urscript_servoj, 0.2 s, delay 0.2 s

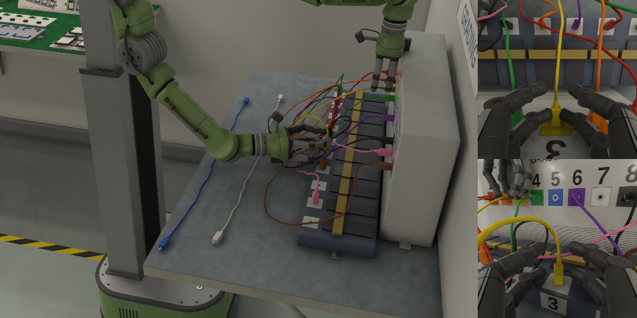R joints 12 -28 26 56 149 -54 -43, 492 -153 72, 95 32 1, 32 -95 4, 28, tips 19 -22 147, 18 21 147, -18 22 146, -18 -22 147. L joints -18 39 18 43 45 -127 -28, 616 19 169, -3 1 -100, 3 100 1, 23, tips 18 20 147, 18 -19 147, -18 -12 145, -18 9 145. Torso joints 829. Base. Camera 553 -1385 816, -19 81 -55, 97 24 2
servoj([0.2065, -0.4863, 0.4545, 0.9783, 2.6036, -0.9409, -0.7504]) # right
rq_move(199) # right
set_thumb([0.019, -0.022, 0.147]) # right
set_index([0.018, 0.021, 0.147]) # right
set_middle([-0.018, 0.022, 0.146]) # right
set_ring([-0.018, -0.022, 0.147]) # right
servoj([-0.3190, 0.6843, 0.3068, 0.7529, 0.7931, -2.2196, -0.4946]) # left
rq_move(208) # left
set_thumb([0.018, 0.020, 0.147]) # left
set_index([0.018, -0.019, 0.147]) # left
set_middle([-0.018, -0.012, 0.145]) # left
set_ring([-0.018, 0.009, 0.145]) # left
set_torso([0.829])
set_base([0.000, 0.000, 0.0000])

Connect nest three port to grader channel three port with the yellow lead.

servoj([0.2077, -0.4896, 0.4554, 0.9812, 2.6037, -0.9426, -0.7500]) # right
set_index([0.018, 0.022, 0.147]) # right
set_middle([-0.018, 0.023, 0.147]) # right
set_ring([-0.018, -0.023, 0.147]) # right
servoj([-0.3211, 0.6557, 0.3320, 0.7732, 0.8076, -2.2432, -0.4773]) # left
set_middle([-0.018, 0.038, 0.102]) # left
set_ring([-0.018, -0.040, 0.100]) # left
set_base([0.001, 0.000, 0.0000])
